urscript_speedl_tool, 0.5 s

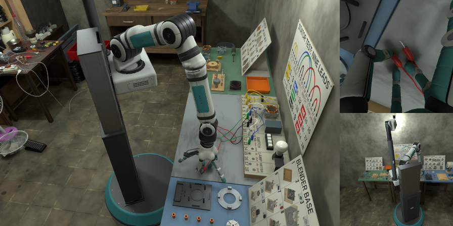R 95 993 734, -7 99 -10, 53 12 84, 36, tips 0 -26 146, 112 -37 129, 15 21 147, -15 21 147, -113 -37 129. Base. Camera 1017, -5 66 75, 100 7 0

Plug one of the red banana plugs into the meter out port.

speedl(in_tool([0.001, 0.007, 0.020, 0.00, 0.00, 0.00]), a=5)
rq_move(212)
set_thumb([0.000, 0.008, 0.000])
set_index([0.000, 0.000, 0.000])
set_middle([-0.005, -0.007, 0.000])
set_ring([0.004, -0.006, 0.000])
set_little([0.000, 0.000, 0.000])
set_base([0.000, 0.000, 0.000])
